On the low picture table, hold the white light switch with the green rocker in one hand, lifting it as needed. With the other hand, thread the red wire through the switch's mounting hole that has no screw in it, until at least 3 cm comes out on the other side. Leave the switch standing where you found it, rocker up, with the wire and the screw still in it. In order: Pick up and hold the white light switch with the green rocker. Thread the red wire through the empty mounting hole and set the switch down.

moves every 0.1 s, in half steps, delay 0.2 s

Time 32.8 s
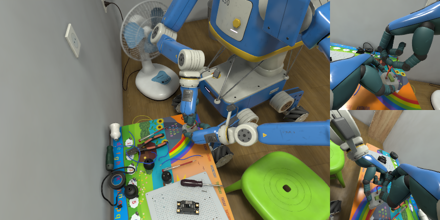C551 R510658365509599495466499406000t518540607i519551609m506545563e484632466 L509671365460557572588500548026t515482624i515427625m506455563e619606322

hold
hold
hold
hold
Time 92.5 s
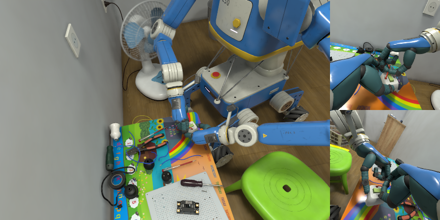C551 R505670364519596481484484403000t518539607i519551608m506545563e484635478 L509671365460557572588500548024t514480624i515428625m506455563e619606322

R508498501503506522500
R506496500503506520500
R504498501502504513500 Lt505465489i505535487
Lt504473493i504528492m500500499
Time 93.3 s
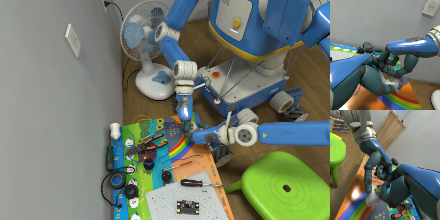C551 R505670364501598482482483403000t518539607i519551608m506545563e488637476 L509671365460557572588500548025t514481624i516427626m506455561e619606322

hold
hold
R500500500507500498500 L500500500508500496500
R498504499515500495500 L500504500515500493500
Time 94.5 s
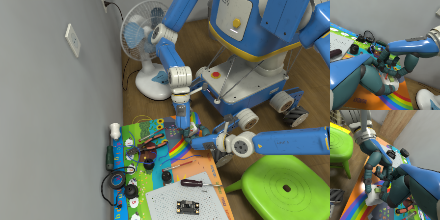C551 R505674364513599510482512402000t518539607i519551608m506545563e485631463 L509674365466540585586476545025t515482624i515428625m506455562e609602316

R492510482492500504500 L490510481492500504500
R493512485482500508500 L492510482482500508500
R495512490475500510500 L495510485475500510500
R496510492473500511500 L498510489473500511500
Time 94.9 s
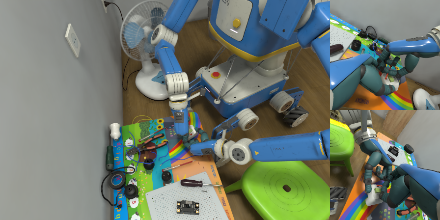C551 R504677360513598512482514403000t518539607i519551608m506545563e486631461 L507677362467538586586475544025t515482624i514427625m506455562e607603316

R499510497472500513500 L498510495473500511500
R500510500472500513500 L497508497472500513500
R499508502474500512500 L499508497474498512500
R502506501478500509500 L499506497478498509500
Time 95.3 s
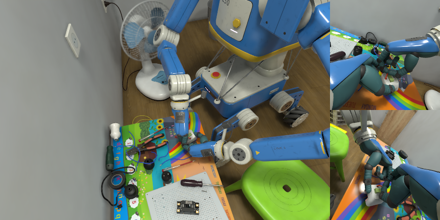C551 R503679358506600495482496402000t518539607i519551608m506545563e488636468 L506680359464550578587490547025t515482624i514427625m506455562e612608320

R502504501
L500498500495500502500
hold
hold
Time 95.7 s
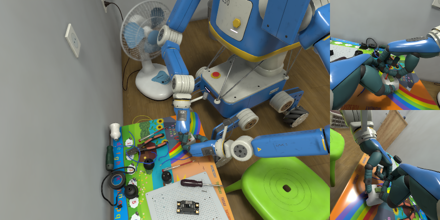C551 R503681358501598482482483403000t518539607i519551608m506545563e491638472 L506682358460558572587500549025t515482624i514428625m506455562e615611323

Lt500481496
hold
Rt500504498i501496497m500500501
Rt500499499i500502499m500500502
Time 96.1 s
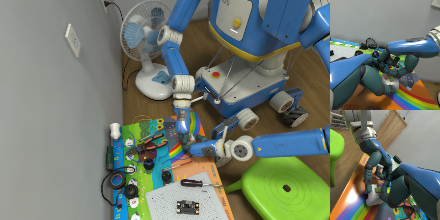C551 R503681358501598483482483403000t518539607i519551608m506545563e491638472 L506682358460557572587500549025t515482624i514427625m506455562e615611323

Rt500494499i499508499m500499506
Rt500493500i499510500m500499510
Ri499509500
Ri499507501 Lt502479496i504521495
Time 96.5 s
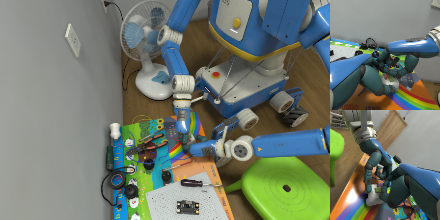C551 R503681358501598483482483403000t518537606i519555607m506544567e491638472 L506682358460557572587500549025t515482624i514427625m506455562e615611323

Ri499506501 Lt502475494i504525493
Rt500498500i499506501m500500501 Lt503471492i505529491
R498496499i499506502 Lt503468491i505532489
R498494499 Lt504464489i506535487
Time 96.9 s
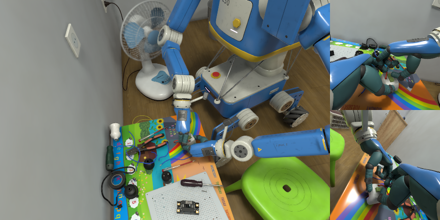C551 R503681358501598483482483403004t518533606i518560607m506544574e491638472 L506682358460557572587500549025t515481624i515427625m506455562e615611323

R497486501t500499501 Lt504461486i505538484
R499476502i498505502
R498458506t500501500e480488501 Li507539484
R498440510i499502501 Lt503465489i506536487
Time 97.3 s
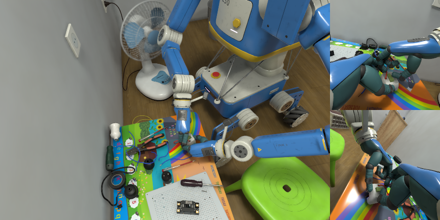C551 R503680358501598482482483403007t518532606i518563608m506544574e490638472 L506682358460557572587500549024t515481624i514428625m506455562e615611323

R493428519502498494500i500497500 Lt503472492i504529491m500500499
R489420524504496489500i501496499 Lt502479495i503522494
R482416532509494480500 L499490502t501480496i503521495
R475412540512490472500 L499480502500498500500
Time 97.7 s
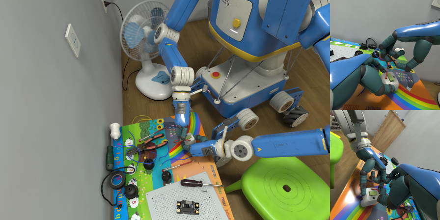C551 R502669361503599483482484403007t518532606i517565609m506544574e485634473 L506682358460557572587500549025t515481624i515427626m506455562e615611323

R469408544514488467500 L499460502500496500500m500500501
R467406545515486465500 L502440501500492500500
R467406545517488466500 L499430502498488499500
R468406548517488464500 L496432501498486499500
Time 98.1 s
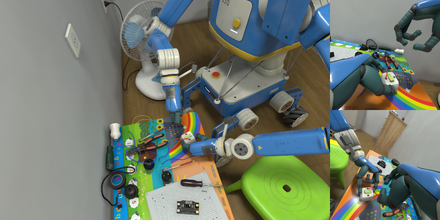C551 R498652368521597491487494401006t518532606i518562608m506544574e474625476 L506677358459557571587500550025t515482625i515428626m506455562e617608322

R468406548515488463500 L480446501500480500500
R468408548515486463500 L466460500500474500500t502475494i503525493
R471408545517488466500 L453474500499468497500t503471492i504528491e495556530
R472406541518492468500 L446484497499464497500t503473493i504526492e482572538
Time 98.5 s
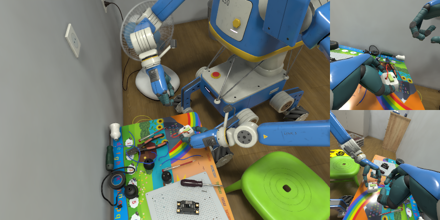C551 R492634378544590504495507400006t518532606i518562608m506544574e467616478 L504666358452558566580500559025t514482625i515428626m506455562e621608324

R475400534518500475500 L439490497499460497500t502479496i504521495e470586547
R480394527518508481500 L435494498499458497500i503521495e461594556
R484396520517514487500 L434492500497458497500t502477495i503523494
R488402515518518492500 L436494500497460497500t502473493i503527492
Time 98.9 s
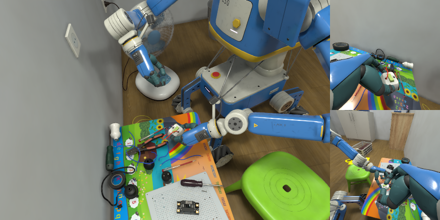C551 R487616385560579515500518402006t518532606i518562608m506544574e462607476 L492664357439559552564499577025t515482625i515428626m506455562e616623332

R491422512515516495500 L436492500497460497500t502477495i503523494
R495444507510512495500 L437494498498460495500t502473493i504526492e420570567
R496470505 L434494500499460496500t502477495i504523494e412560566
R499486502 L434494500499460497500t502479496i503521495e406550566
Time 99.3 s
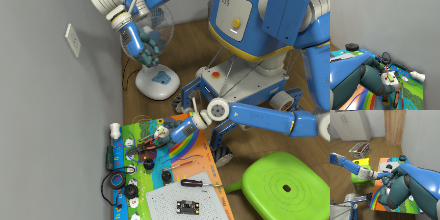C551 R485599388565574517492529405006t518532606i518562608m506544574e458598474 L479663356428561533541499591025t515482625i514428625m506455562e603639345

L434494500497460497500t502475494i503525493e401542568
L436492500497460497500t503471492i504528491e400532566
L434492500497460497500t502473493i504526492e394522564
L432492499499460497500t503471492i505528491e391510560
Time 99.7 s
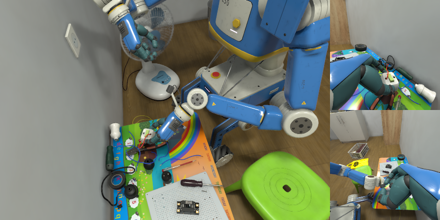C551 R485596388567573517490530405006t518532606i518562608m506544574e457597474 L467662355424564513516499599025t515482625i514428625m506455562e585647357

L435496498499462496500t502479496i503521495e393496544
L435500498499462497500t502475494i504525493e393482525
L443510494497468497500t503471492i504528491e405474504
L451520489498476499500t503468490i505532489e422472491
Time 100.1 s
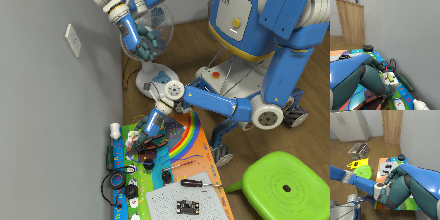C551 R485596388567573517490530405006t518532606i518562608m506544574e458597474 L454662353425566493490499599025t515481625i515428626m506455562e565647366

L459534479501484498500t503470492i504530491e442476490
L462544476500488500500t502475494i502525493e453480500
L468540478500492500500t503472493i502529491
L476530483500494500500t503468491i503532489
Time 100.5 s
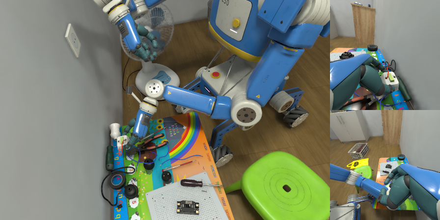C551 R485596388567573517491530405006t518532606i518562608m506544574e458597474 L444667350428566481475500597025t514481624i517428626m506455562e552643365

L487516489t504464489i505535487
Lt504466490i505533488
Lt503474494i505526493m500500499
Lt502479496i502521495
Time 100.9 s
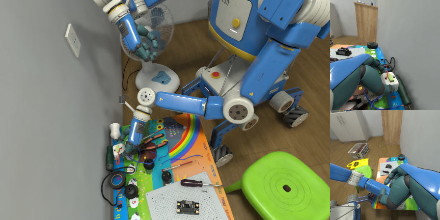C551 R485596388567573516491530405006t518532606i518562608m506544574e458597474 L440673347428566478471500596025t514481625i514428626m506455562e548641366

L502498501t504480496
Lm500500501
hold
L500498500
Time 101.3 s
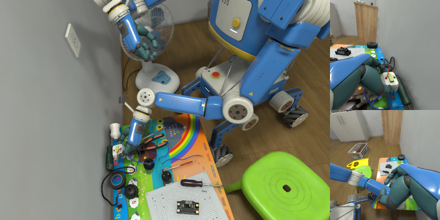C551 R485596388567573516490530405006t518532606i518562608m506544574e458597474 L440673347428566478471500596025t513481625i516428626m506455561e548641366

L501498498
hold
hold
hold
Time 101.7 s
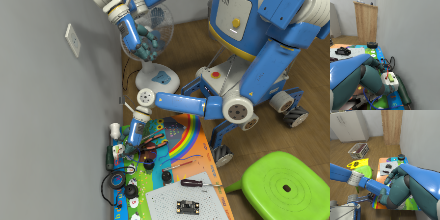C551 R485596388567573516490530405006t518532606i518562608m506544574e458597474 L440674347428566478471500596025t514481625i516428626m506455563e548641366

L499504502499500504500
L497514503497500508500
L494522504498502510500
L495522502498502510500
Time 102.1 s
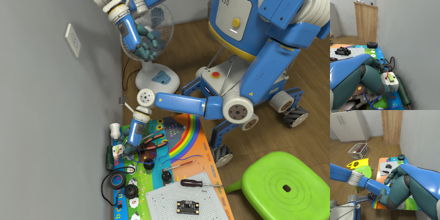C551 R485596388567573516490530405006t518532606i518562608m506544574e458597474 L440674347428565478471500596025t514481625i516428626m506455563e549641367

L497522501
L498518499499500504500
L499514497
L501512496
